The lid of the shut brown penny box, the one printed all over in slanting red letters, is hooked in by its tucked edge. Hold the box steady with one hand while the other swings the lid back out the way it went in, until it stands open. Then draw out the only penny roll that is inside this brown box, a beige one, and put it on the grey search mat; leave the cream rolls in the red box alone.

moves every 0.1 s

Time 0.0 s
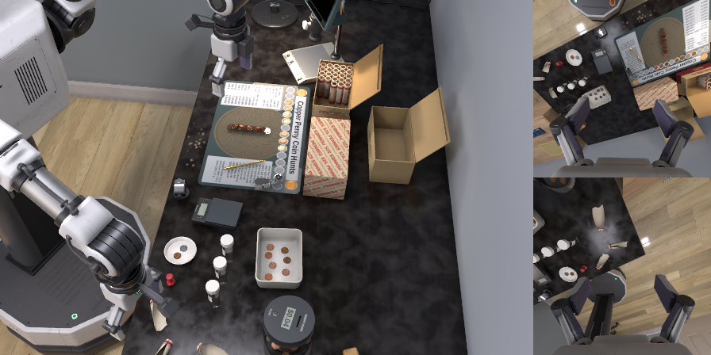C550 R446740368500600500448500414096e383655406 L485707489500600500552500585096e421626528

R499499501 L499499501500500500460
L502502504500497500500
L506507508499492501500
L513514515498484502500
L520521523497477503500
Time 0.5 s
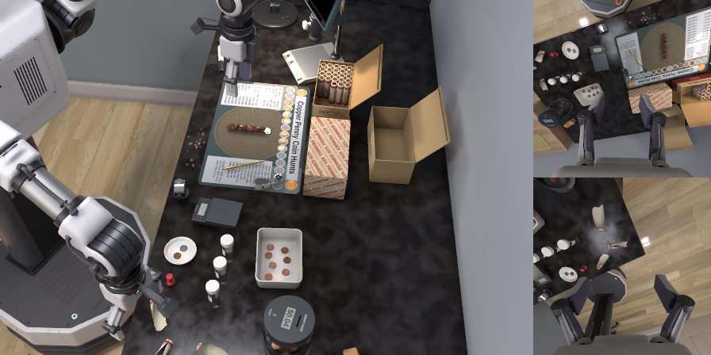C550 R446740368500600500448500414096e383655406 L489711493498600498537503593056e425627531

L524526528497473504500
L526528530497470504500
L527528530497469504500
L527528530497468504500
L526528530497468504500
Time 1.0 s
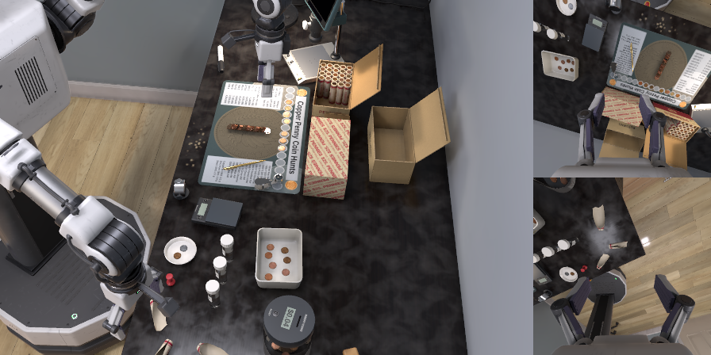C550 R446740368500600500448500414096e383655406 L504727509492599488481510598056e443637547

L527528529497469504500
L528528530497469504500
L527528530498469504500
L527528530498468503500
L527528529498468503500
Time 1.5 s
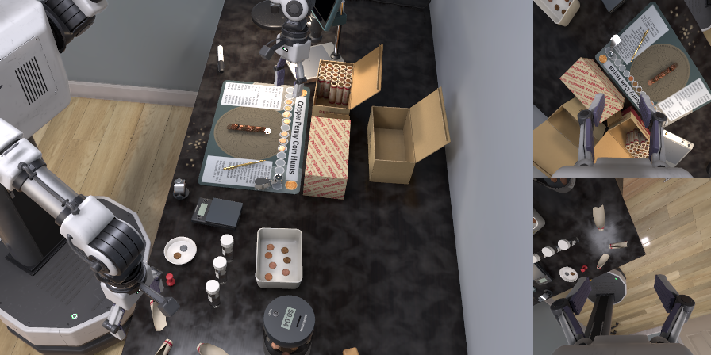C550 R446740368500600500448500414096e383655406 L519743525494597478429511570056e456652562

L527527529497468504500
L527527529497468504500
L528529529497469503500
L528531528497470503500
L525533523498476502500
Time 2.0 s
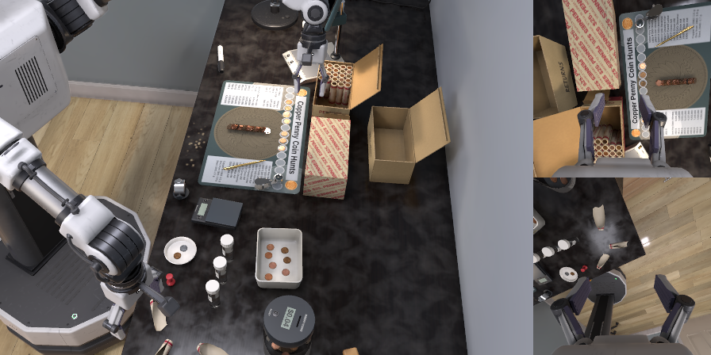C550 R446740368500600500448500414096e383655406 L533757540499596471403507524056e464668569

L520536514499486501500
L513532506500494500500
R498500499 L507523502
L503512500
hold
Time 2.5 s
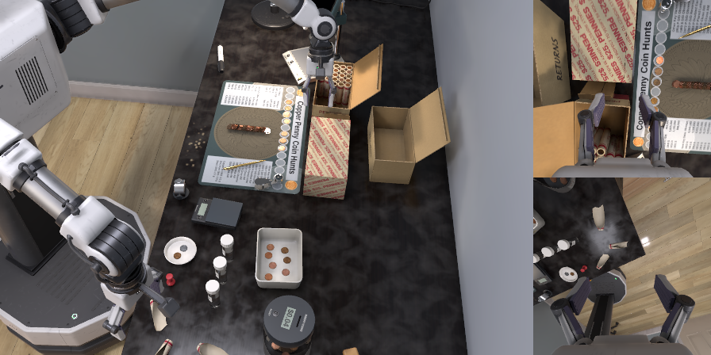C550 R446740368500600500448500414096e383655406 L540772544501595470401505512056e470682566

hold
L498499500
hold
L499503498
L499508495
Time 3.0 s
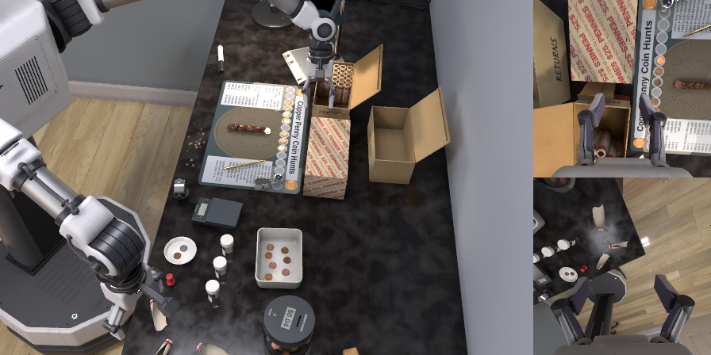C550 R446740368500600500448500414096e383655406 L540774543502595470401505512056e470683566

L499513494500499499500
L499517493498499499500
L498519493496500500500
L498519493495500500500
L497519492495500500500
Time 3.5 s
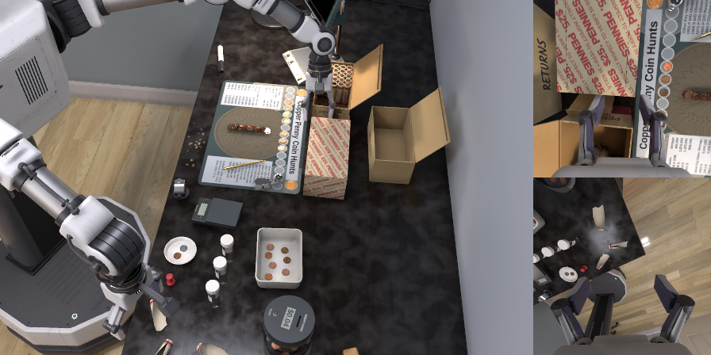C550 R446740368500600500448500414096e383655406 L541784540502594465401506511056e472690563

L497519491494501500500
L497517490494501500500
L497514491495500500500
L497508494
L498502497499500500500
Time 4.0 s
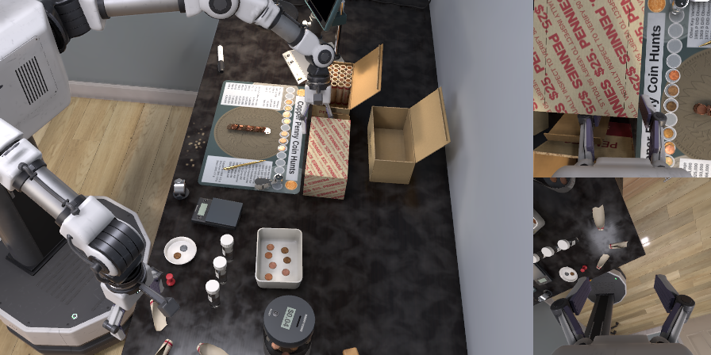C550 R446740368500600500448500414096e383655406 L540792536501591458401506511056e473698560

hold
hold
L498499500500500500460
L498499500500500500460
L498498500500500500460
L498498500500500500460
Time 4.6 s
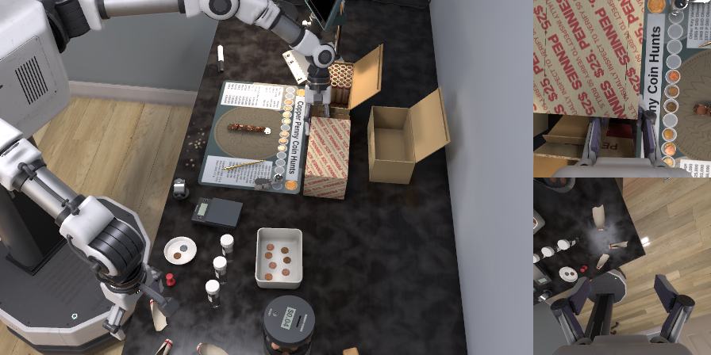C550 R446740368500600500448500414096e383655406 L540792535500591458401506511035e473699560

L498498500500500500490
L498498500500500499490
L498498500500500499490
hold
hold
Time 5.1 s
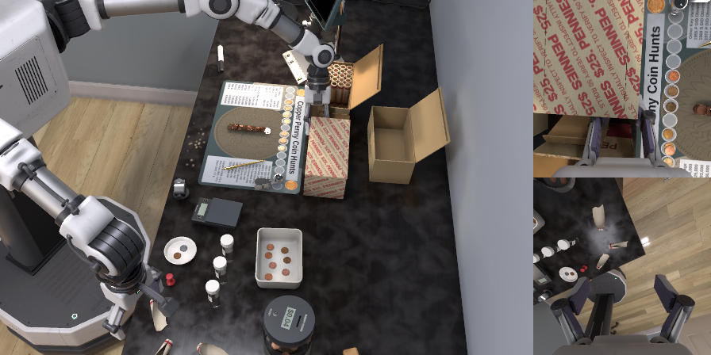C550 R446740368500600500448500414096e383655406 L540792535501590457401506511034e473698560

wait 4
L498497500
L497497500
L497497500500500500500
hold
hold
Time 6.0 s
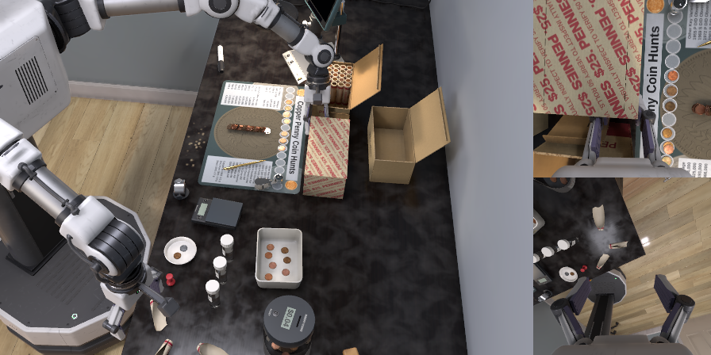C550 R446740368500600500448500414096e383655406 L540792536501591458401506511034e473698560

L498492499
L497485498499500500500
L496481497499500501500
L496480497499500501500
L497481497499500501500
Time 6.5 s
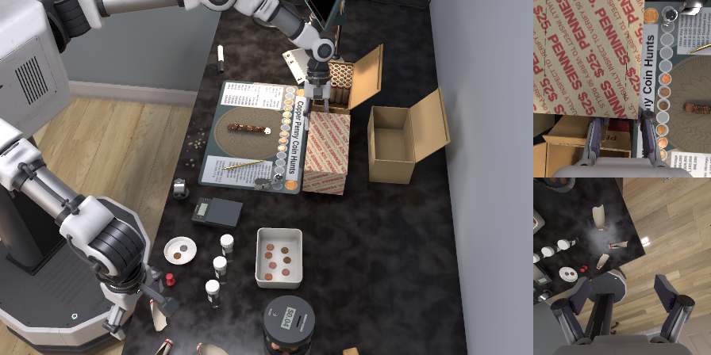C550 R446740368500600500448500414096e383655406 L539785534500591458401505511034e473692561

L497485498499500501500
L498490499
hold
L498498500499500500500
hold
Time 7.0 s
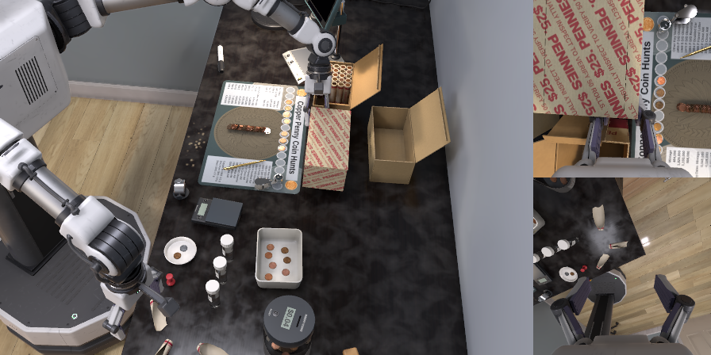C550 R446740368500600500448500414096e383655406 L539781534499590457401504511034e472690562

L498497499
L496494495
L494489490
L490483484
R498499501501501499460 L487478479
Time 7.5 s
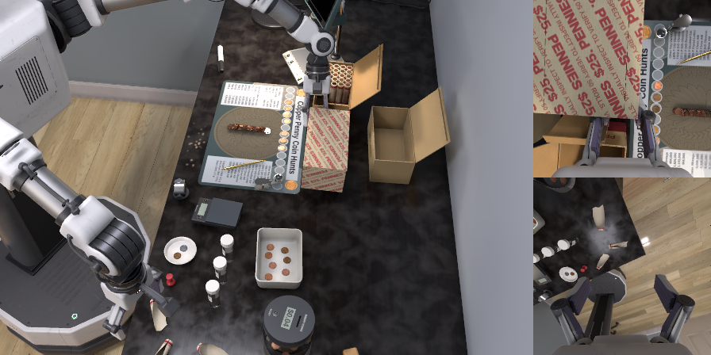C550 R446740368500600500448500414096e383655406 L537778530499590457401504511034e471685561

R499499509504503498460 L485473474499500499500
R500498517509506496460 L483472470
R501497523512508494460 L480474467
R501497526514509493463 L477477465500500500500
R501497528515510493500 L474482463
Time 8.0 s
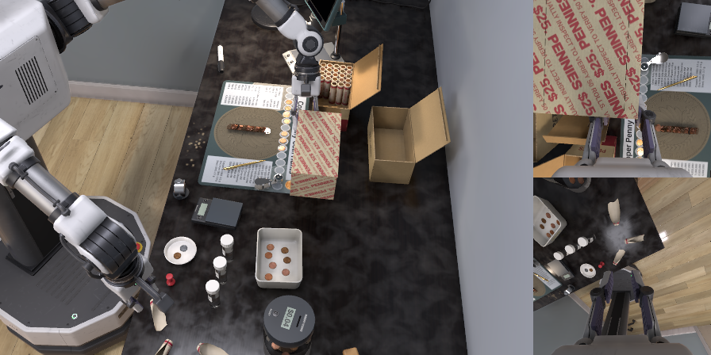C550 R447740377508598515440517422020e381652406 L528765514500591458401505511034e466669556

R501497529515510493500 L471486460
R501497528515510493500 L470491459
R501498528515510493500 L469495458
R502497528516510493500 L467497458498500500500
R502496528516509493500 L467496458
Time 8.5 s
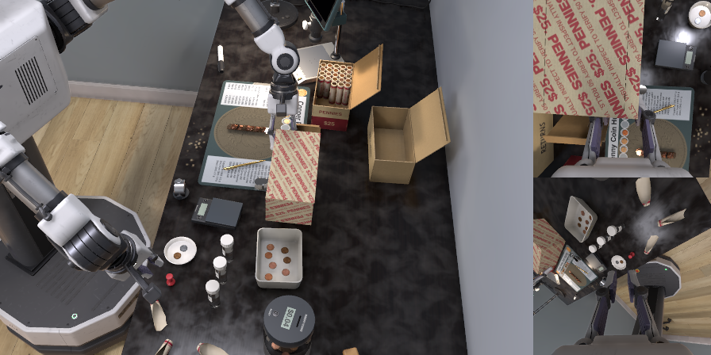C550 R448739393524589538430543443018e377648407 L512762491500591458401505510034e460659541

R501496528515510493500 L467496457499500500500
R501497527515510493500 L467497457
R502497527515510493500 L467497457
R502496528515509493500 L468496458498500500500
R502496529516509493500 L468496458
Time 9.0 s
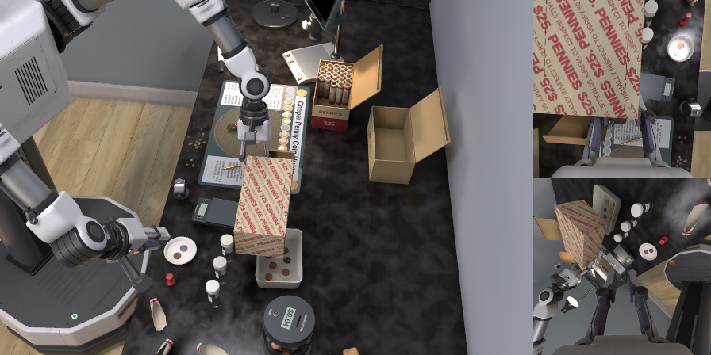C550 R450737408542573554429563470018e376645409 L496760468501591458401506510034e449652519

R502496528516510493500 L468497458
R503497529515510493500 L468497458
R506499530514509493500 L470497460
R511504532513508494500 L475497466498500501500
R517510532510507495500 L480497473
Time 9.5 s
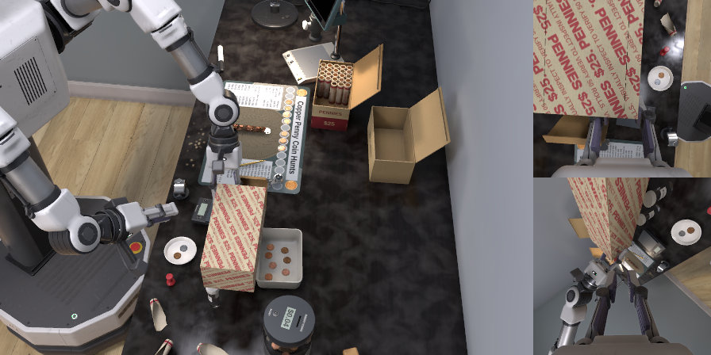C550 R453737421558554561434575498018e380646416 L481760449501591458401506509034e434652499

R520515529506504497500 L485498481
R521516524 L490498487
R518514518 L494498493499500500500
R513510513
R507505508
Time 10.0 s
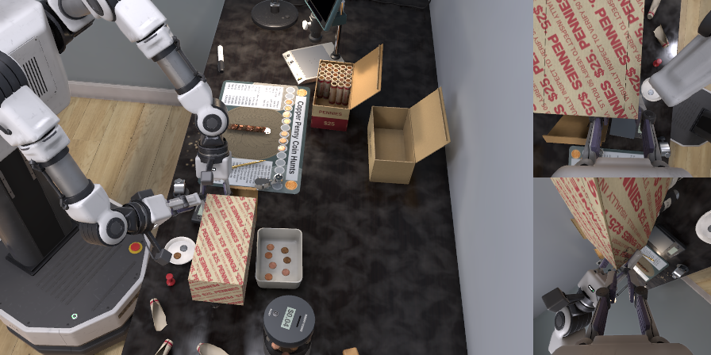C550 R463745434563547562436576507018e391654426 L476759441501591458401505509034e428653493

hold
hold
hold
hold
hold
R498498501 L500500501
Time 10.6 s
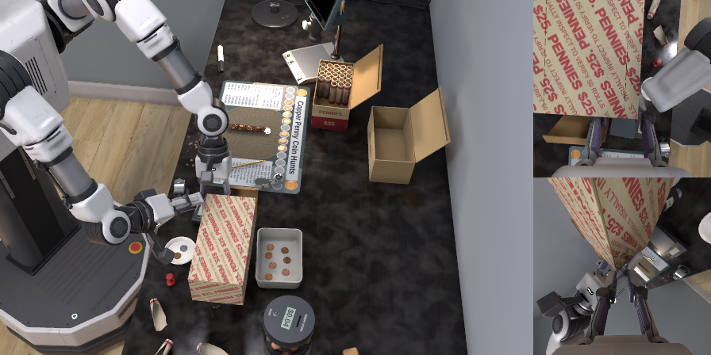C550 R464746435563547562436577507018e391655426 L476759441501591458401505509034e428653493

hold
L500499501
hold
hold
R504501503
R509502505
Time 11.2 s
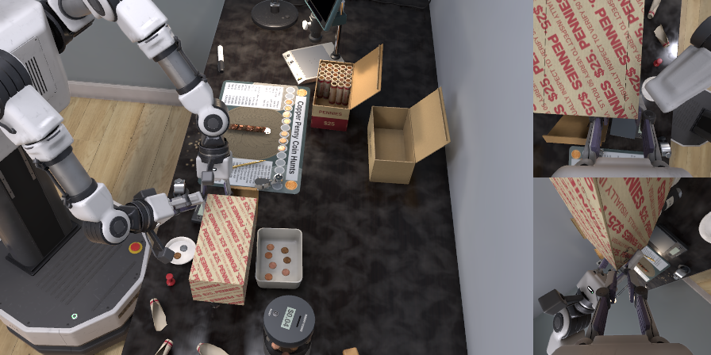C550 R464746435563547562436577507018e392655427 L476759441501591458401505509034e429653493

R512501506
R511500505
R508498503
R505495502
R503493501
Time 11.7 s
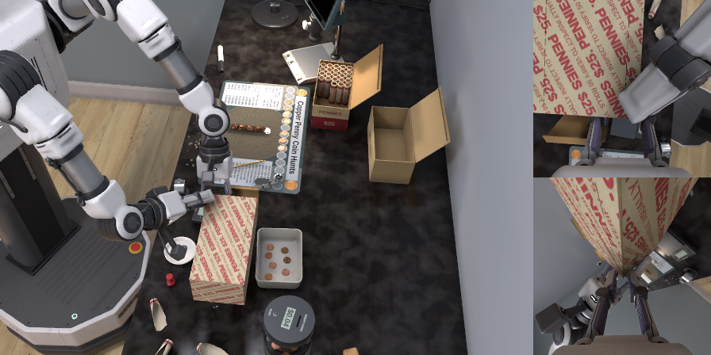C550 R470746437563547562436576506018e394657429 L476759441501590457401505509034e429653494

R504491501
R504491501
R503490501
R502488501500501497507
R502486501500501496500
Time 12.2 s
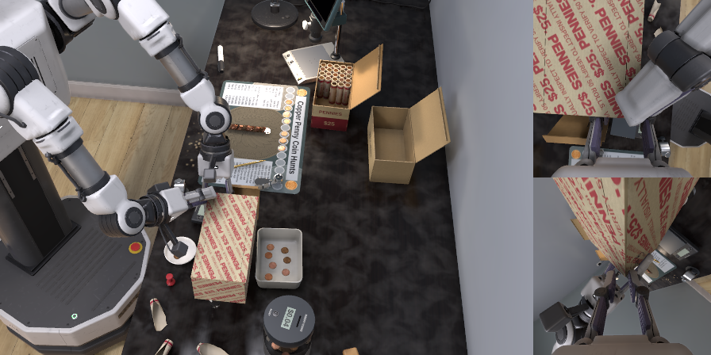C550 R471743437563548561435576506021e393656430 L477758441500590456400504508033e429652494

R502485501500500493500
R502486500500500490500
R502489500499500489500
R502489501499500487500
R502489501499500486500
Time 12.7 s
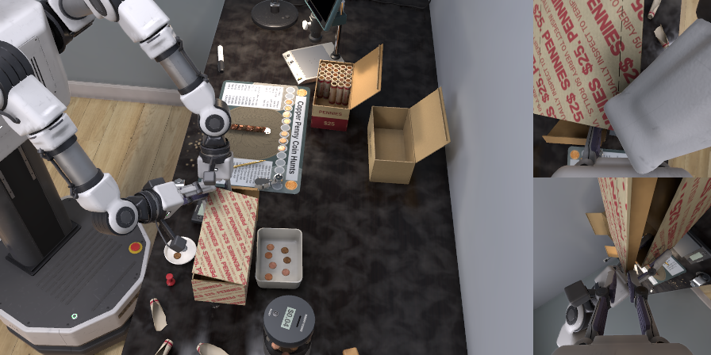C550 R471737437568540561446584506019e391654431 L476760441500591457400504509034e430653494

R501491501499500488510
R496495501499500492500
R489499500
R482501495499502499500
R480503488499503500528
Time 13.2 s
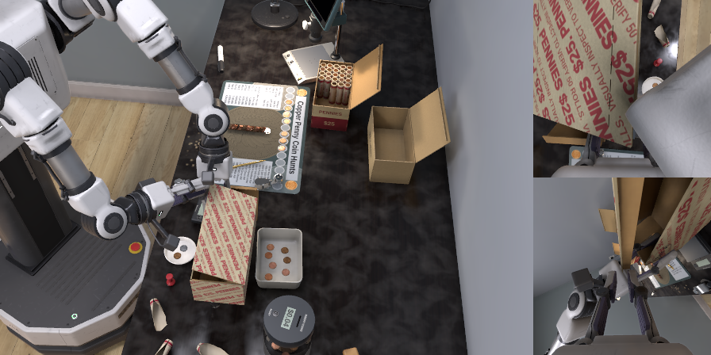C550 R467735436574531559458591505018e390652429 L476759441501591457401505509033e429653493

R485504477498505500500
R491504467497506500500
R498501464497506501500
R503497467498505501500
R504494475498504500500
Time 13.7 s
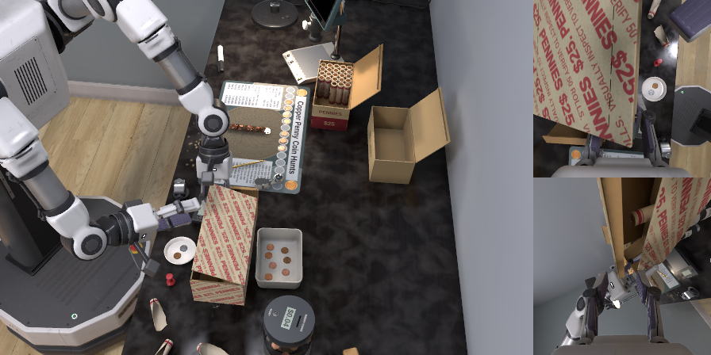C550 R464736420579534551458591505046e385651416 L476760441501591458401505509033e429653493

R503495484498503500500
R502496493
R500498499
hold
hold
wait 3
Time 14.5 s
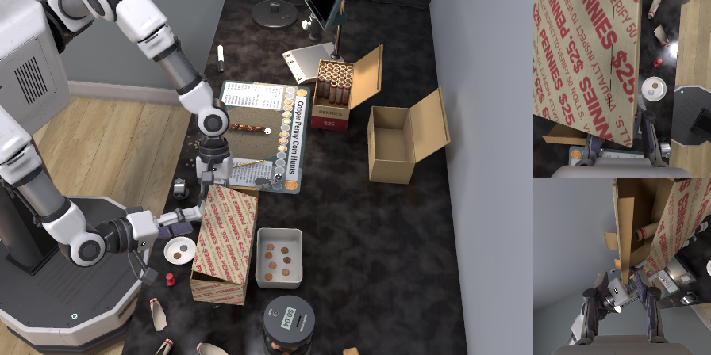C550 R465735415580534548458591505046e383651413 L476759441501591458401505509033e429653493

R499499502
hold
hold
hold
R505501500
R511503499
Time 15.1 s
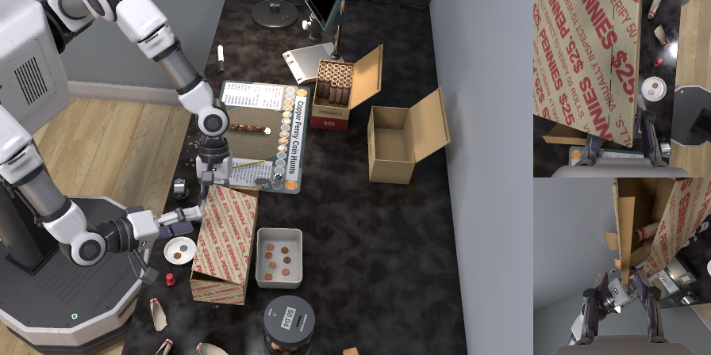C550 R466735416580534548458591505046e384652413 L476759441501591458401505509033e429653493

R513504499500499500500
R513503499
R513499499
R512493499
R511484500
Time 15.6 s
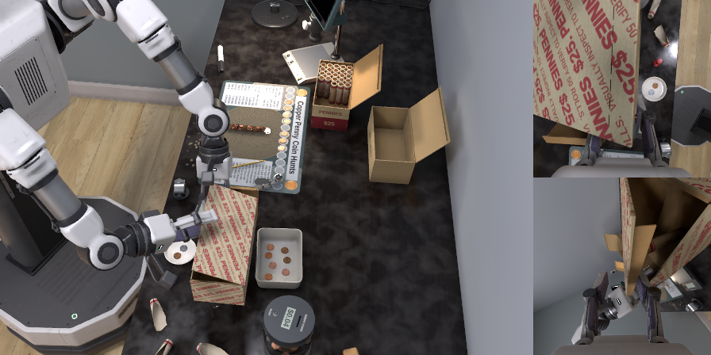C550 R474736414580535549458591504046e387656414 L476760441501591458401505509033e429653493

R511477500
R512476499
R514478499
R517481498
R520483498
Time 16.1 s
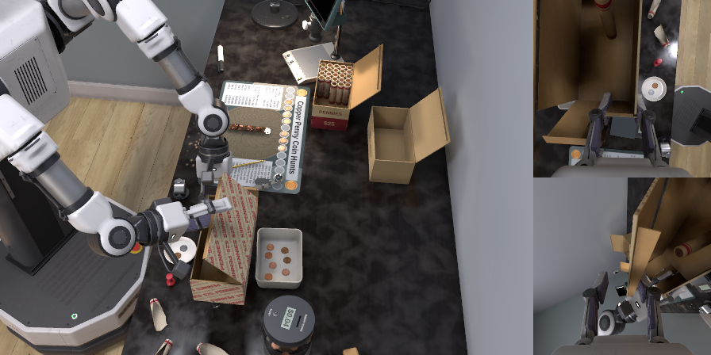C550 R482725414580535549458591504046e387653417 L476759441501591458401505509033e429653493

R522486498
R523489499
R523493498
R524496498
R524499497
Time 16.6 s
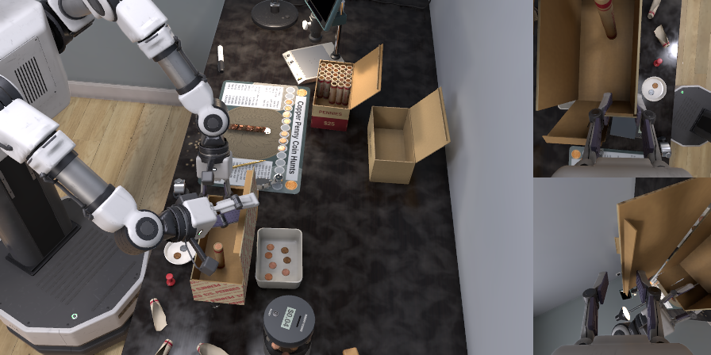C550 R495720412580535550458591504046e391660417 L476759441501591457401505509033e429653493

R524503497
R524507498
R522509498
R518510498
R513509499
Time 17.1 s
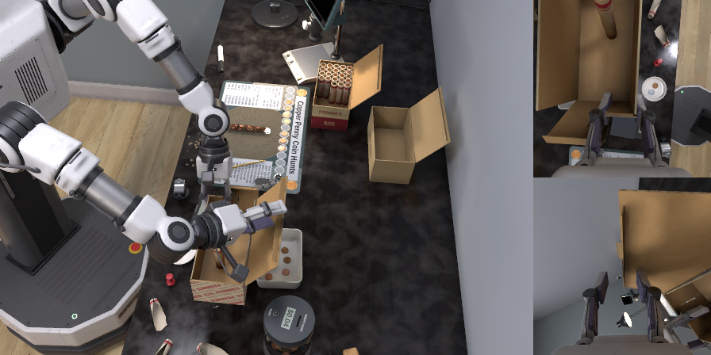C550 R508724411579535550458591504046e398674415 L476760441501591458401505509033e429653493

R507505500
R501501501
hold
hold
hold
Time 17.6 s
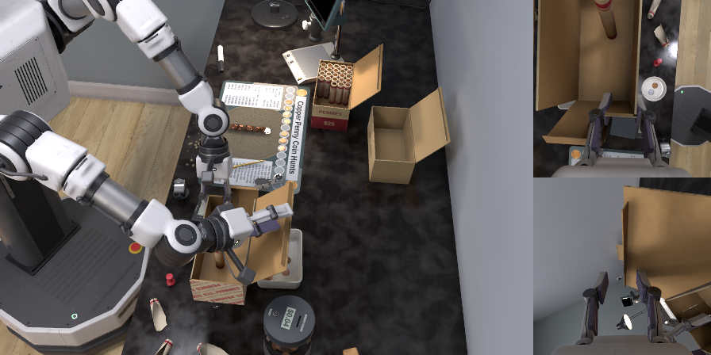C550 R510726411580534549458591504046e399677414 L476759441501591457401505509033e429653493

hold
R494494500
R488487498500501500500
R481481494
R475479490 L499498502
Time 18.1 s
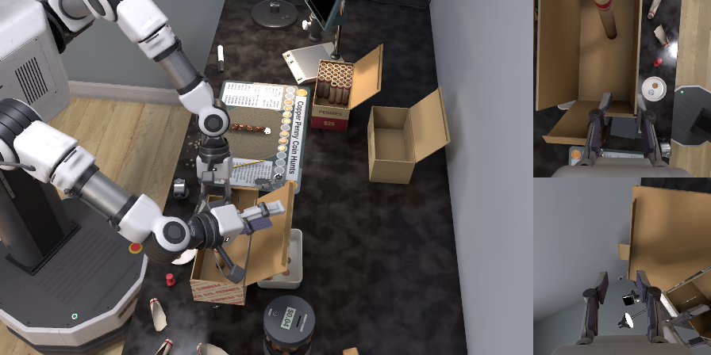C550 R505720409581534548458591505046e396670414 L476759441501591457401505509033e429653493

R470481482 L503499506
R466485475 L508499512
R464487471 L514500520
R463488470 L519500527
R465489473 L524500535
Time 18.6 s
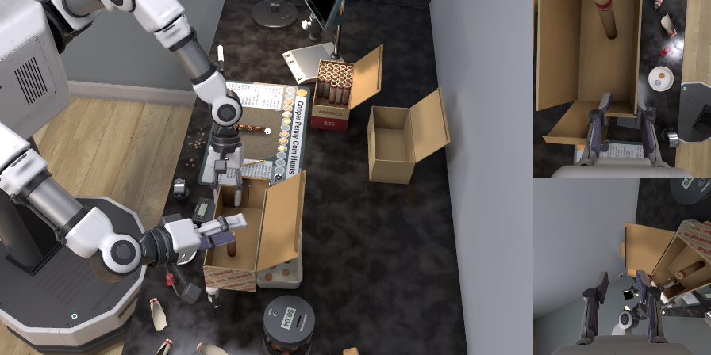C550 R487713394581534548459591505046e384657406 L483760451500590457401505510033e436652501

R470490476 L528500540
R477492482 L532501544
R484495488 L533502545500500499500
R492497494 L533502545
L532501544500500499500
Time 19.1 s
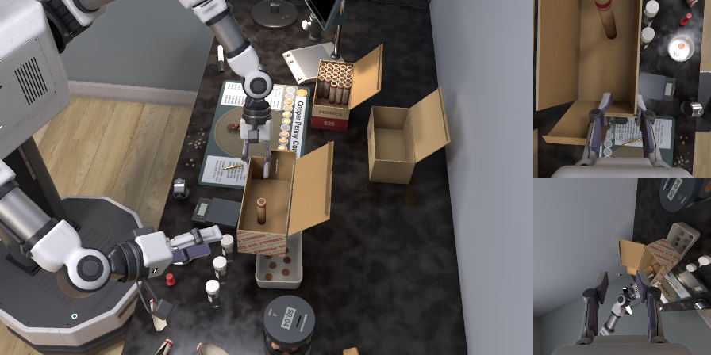C550 R478710387580534548458591505046e376653399 L500761474500590457401505510033e451654523

L532501545
L532500544
L532500544
L532501544
L532502543500500499500
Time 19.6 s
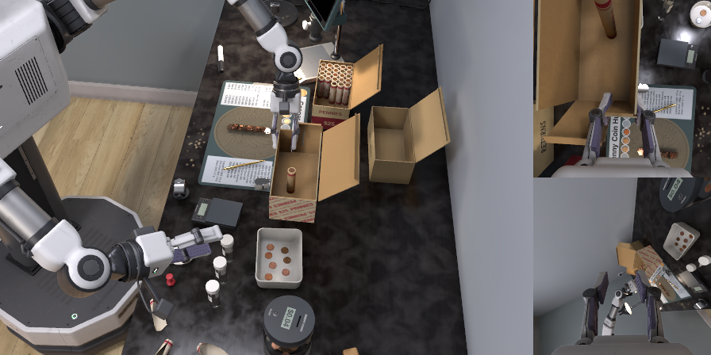C550 R478710387580535549458591505046e376653399 L517762497500590457401505510033e461661544

L531503542
L528507541
L525511539500500499500
L521516536
L518519533
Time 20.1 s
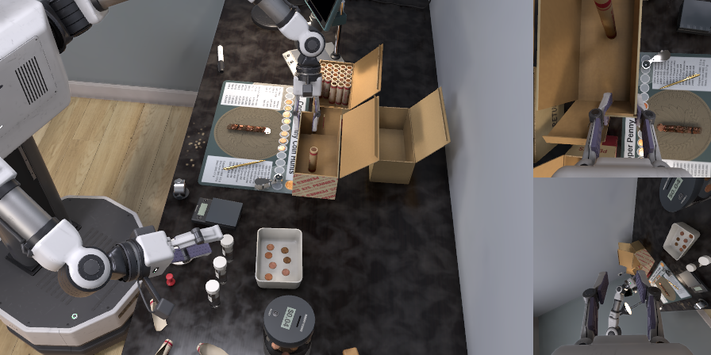C550 R478710387580535548458591505046e376653399 L531769519500590457401505511033e468673557

L516522530
L514523528
L512523527
L510523523
L506523515
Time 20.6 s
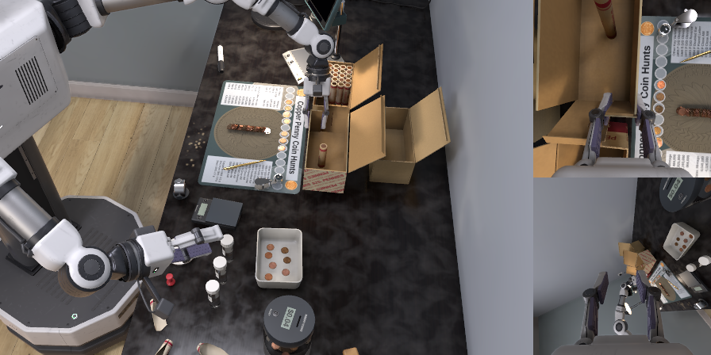C550 R478710387580535548458591505046e376653399 L539783533500590457401505511033e472688561

L502522507
L499518501
L498513499
L498509500500501500500
L498506500
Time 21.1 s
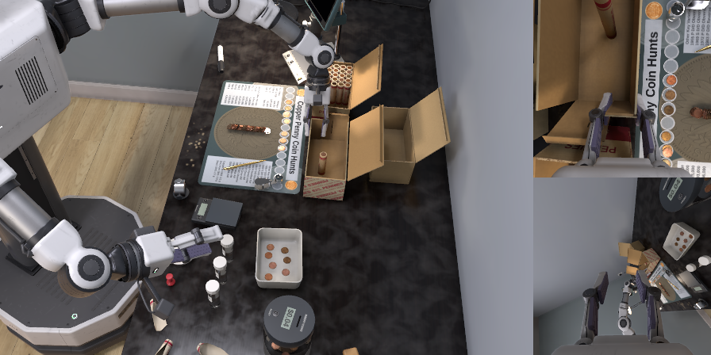C550 R478710387580535548458591505046e376653399 L539791534500591458401505512033e473697559

L498503500
L499500500500500499520
hold
hold
L498498500
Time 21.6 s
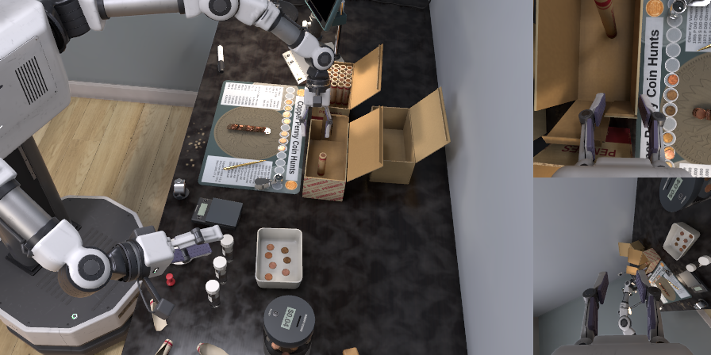C550 R478710387580535549458591505046e376653399 L539792534500590457401505512054e473698559

hold
hold
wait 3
R497500498 L497498499
hold
hold
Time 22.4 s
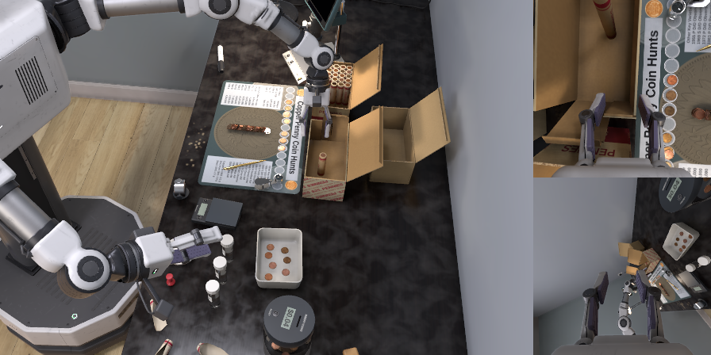C550 R478710386580535549458591505046e376653399 L539792533500590457401506512054e473698559

L498498500
hold
L499497501
L499491504502499500500
L500484508504499500500
L501476511506499499500
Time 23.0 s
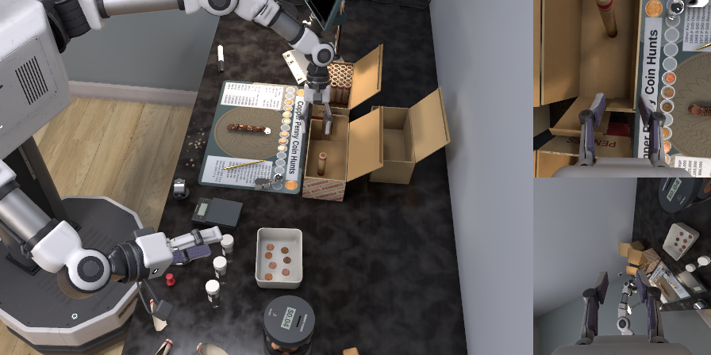C550 R478710386580535549458591505046e376653399 L539790535500591459401505511054e473695560

L502470512507501499500
L500467507508505499500
L499468500509510500500
L498476488509519500500
L497485478508527500488
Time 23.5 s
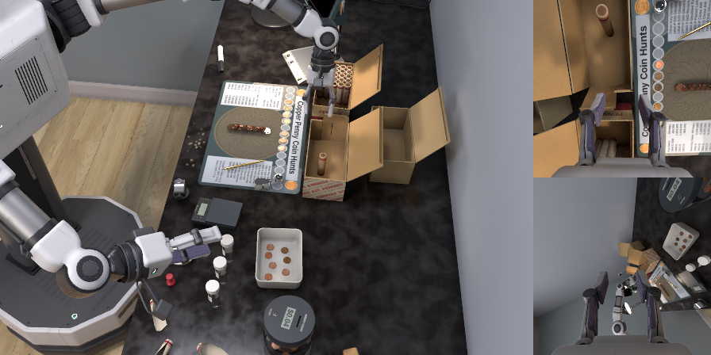C550 R478710387580535548458591505046e376653399 L540774537497596473404504527054e471685558

L497493473507532500500
L498495472505533499500
L498497473504532497500
L498499473503531496500
L499501473503532495500
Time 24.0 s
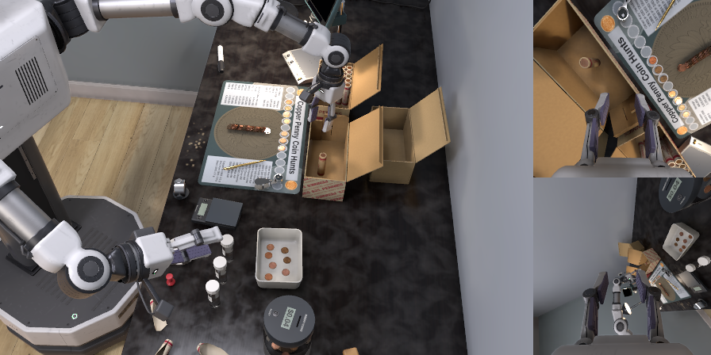C550 R478710387580535548458591505046e376653399 L540772522489599488435502576042e472692542

L500501473503532494500
L500501473502532494500
L500501474502531494500
L499502475502530494500
L499501477502528494500
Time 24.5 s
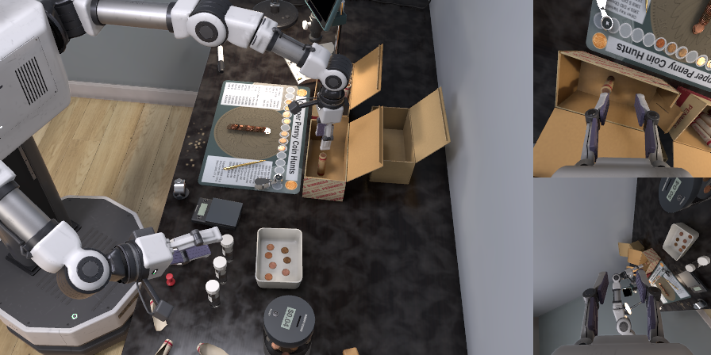C550 R478710386580535548458591505046e376653399 L542774508495600498489502599042e471697530

L499500482501522496500
L499500488501515497500
L498500495
L497499499500502499500
L497498501
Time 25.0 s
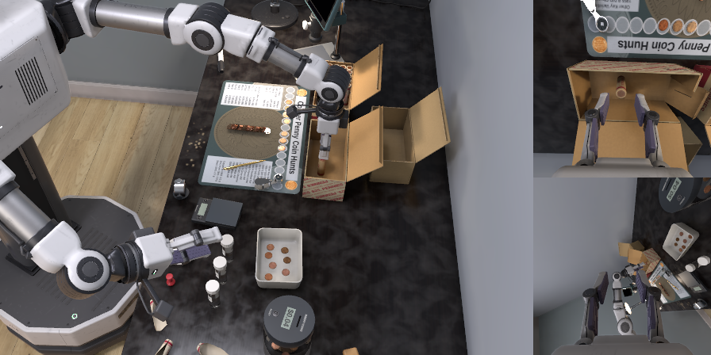C550 R478710386580535549458591505046e376653399 L542774502500600500513500599042e470698526

hold
hold
hold
hold
L496499502
hold
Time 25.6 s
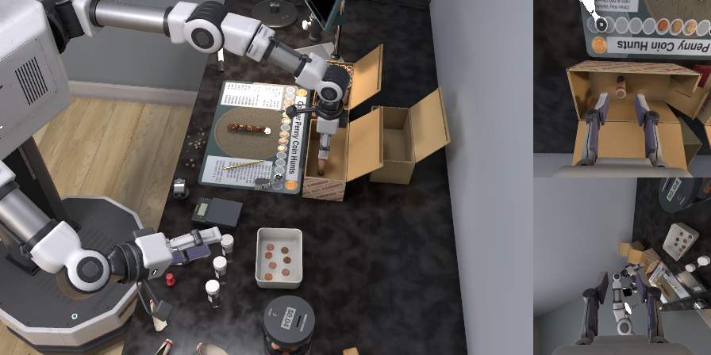C550 R478710386580535549458591505046e376653399 L542774502500600500513500599042e470697526

hold
hold
L496504499
L495509498499500500500
L496513499
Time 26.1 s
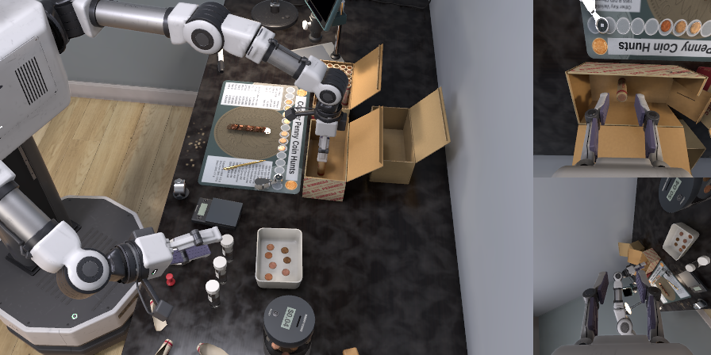C550 R478710386580535549458591505046e376653399 L542776502500600500513500599042e470698526

L497513500
L497514500
L497514500
L497512501
L497510501501500500500
